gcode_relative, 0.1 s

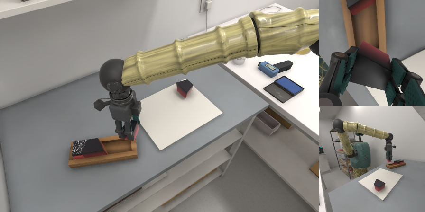R 657 69 987, 0 -1 -100, 82 -57 0, 54. Camera 247 110 1568, 60 -22 -76, -37 -93 -2

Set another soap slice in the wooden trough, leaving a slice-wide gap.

G91 G1 X-0.3 Y8.0 Z-4.7 A0.2 B0.1 C5.8 S43.8
